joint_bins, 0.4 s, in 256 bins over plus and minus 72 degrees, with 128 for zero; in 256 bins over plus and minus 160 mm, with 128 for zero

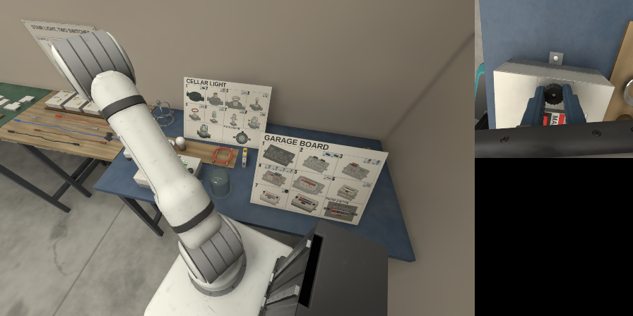R joints 24 39 106 0 35 -49, 540 -210 86, 0 0 -100, 44 -90 0, 22. Torso joints 535. Base. Head -64 51. Camera -43 82 760, 27 -56 -78, -90 -44 0

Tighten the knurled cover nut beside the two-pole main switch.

128 128 128 129 128 216 29 128 128 128 128 128 128
